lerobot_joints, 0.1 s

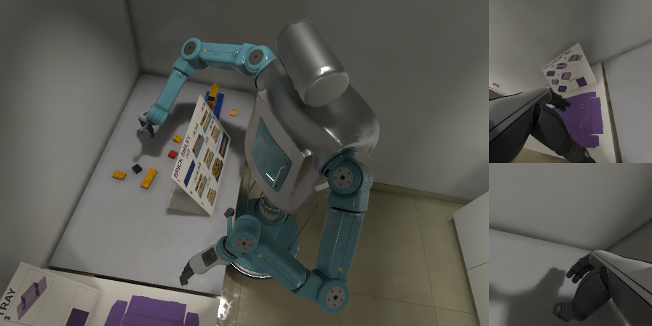R joints 55 61 -89 86 36 -74 128, 419 -500 75, 1 1 -100, 15 -99 -1, 52, tips 15 13 124, 21 80 125, 4 80 125. L joints 41 44 -33 126 37 -97 47, 464 232 314, 0 0 -100, -100 0 0, 96, tips 15 12 123, 21 -106 124, 4 -106 125. Torso joints 385. Base. Camera 562 453 1232, -33 -45 -83, -88 46 11
{"right_j1.pos": 54.7, "right_j2.pos": 60.9, "right_j3.pos": -89.1, "right_j4.pos": 85.7, "right_j5.pos": 35.7, "right_j6.pos": -74.2, "right_j7.pos": 127.6, "right_grip.pos": 54, "right_thumb_x.pos": 14.9, "right_thumb_y.pos": 13.3, "right_thumb_z.pos": 124.3, "right_index_x.pos": 21.4, "right_index_y.pos": 80.1, "right_index_z.pos": 125.3, "right_middle_x.pos": 3.6, "right_middle_y.pos": 80.2, "right_middle_z.pos": 124.8, "left_j1.pos": 41.4, "left_j2.pos": 44.1, "left_j3.pos": -32.6, "left_j4.pos": 125.9, "left_j5.pos": 36.5, "left_j6.pos": -97.0, "left_j7.pos": 46.7, "left_grip.pos": 100, "left_thumb_x.pos": 15.2, "left_thumb_y.pos": 12.0, "left_thumb_z.pos": 123.1, "left_index_x.pos": 21.2, "left_index_y.pos": -105.7, "left_index_z.pos": 124.2, "left_middle_x.pos": 4.1, "left_middle_y.pos": -106.2, "left_middle_z.pos": 125.3, "t1.pos": 385.4, "forward.pos": 0.0, "left.pos": 0.0, "turn_left.pos": 0.0}

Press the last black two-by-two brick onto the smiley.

{"right_j1.pos": 54.7, "right_j2.pos": 60.8, "right_j3.pos": -89.2, "right_j4.pos": 85.5, "right_j5.pos": 35.4, "right_j6.pos": -74.4, "right_j7.pos": 127.5, "right_grip.pos": 54, "right_thumb_x.pos": 15.1, "right_thumb_y.pos": 13.5, "right_thumb_z.pos": 124.3, "right_index_x.pos": 21.5, "right_index_y.pos": 80.3, "right_index_z.pos": 125.3, "right_middle_x.pos": 3.7, "right_middle_y.pos": 79.6, "right_middle_z.pos": 124.7, "left_j1.pos": 41.5, "left_j2.pos": 44.0, "left_j3.pos": -32.7, "left_j4.pos": 125.9, "left_j5.pos": 36.5, "left_j6.pos": -97.2, "left_j7.pos": 46.7, "left_grip.pos": 100, "left_thumb_x.pos": 15.2, "left_thumb_y.pos": 12.0, "left_thumb_z.pos": 123.1, "left_index_x.pos": 21.2, "left_index_y.pos": -105.7, "left_index_z.pos": 124.2, "left_middle_x.pos": 4.1, "left_middle_y.pos": -106.2, "left_middle_z.pos": 125.3, "t1.pos": 385.4, "forward.pos": 18.7, "left.pos": 31.1, "turn_left.pos": 5.4}
